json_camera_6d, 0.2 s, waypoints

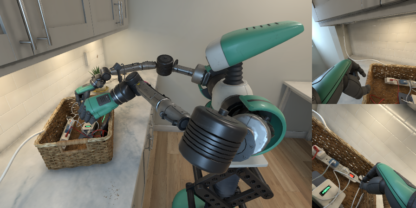R -405 10 951, -22 89 41, -95 -10 -29, 0, tips 15 43 125, 16 53 126, 6 45 63, -10 43 56, -22 42 51. L -244 45 633, -50 57 65, 74 -11 66, 14, tips 15 -26 124, 15 -67 125, 6 -44 74, -10 -41 66, -21 -40 59. Base. Camera 1494, 1 -88 -47
{"right": {"position": [-0.405, 0.010, 0.951], "rotation": [0.221, 0.450, -0.866, -0.950, -0.100, -0.294], "gripper": 0.000, "thumb": [0.015, 0.043, 0.125], "index": [0.016, 0.053, 0.126], "middle": [0.006, 0.045, 0.063], "ring": [-0.010, 0.043, 0.056], "little": [-0.022, 0.042, 0.051]}, "left": {"position": [-0.244, 0.045, 0.633], "rotation": [-0.451, -0.813, 0.368, 0.740, -0.110, 0.664], "gripper": 0.014, "thumb": [0.015, -0.026, 0.124], "index": [0.015, -0.067, 0.125], "middle": [0.006, -0.044, 0.074], "ring": [-0.010, -0.041, 0.066], "little": [-0.021, -0.040, 0.059]}, "base": [0.000, 0.000, 0.000]}

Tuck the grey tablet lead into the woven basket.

{"right": {"position": [-0.405, 0.010, 0.952], "rotation": [0.220, 0.450, -0.865, -0.950, -0.101, -0.294], "gripper": 0.000, "thumb": [0.017, 0.064, 0.117], "index": [0.020, 0.032, 0.117], "middle": [0.006, 0.045, 0.063], "ring": [-0.010, 0.044, 0.056], "little": [-0.021, 0.042, 0.051]}, "left": {"position": [-0.244, 0.045, 0.633], "rotation": [-0.451, -0.813, 0.368, 0.740, -0.110, 0.663], "gripper": 0.014, "thumb": [0.015, -0.027, 0.124], "index": [0.015, -0.067, 0.126], "middle": [0.006, -0.044, 0.074], "ring": [-0.010, -0.041, 0.065], "little": [-0.021, -0.040, 0.059]}, "base": [0.000, 0.000, 0.000]}
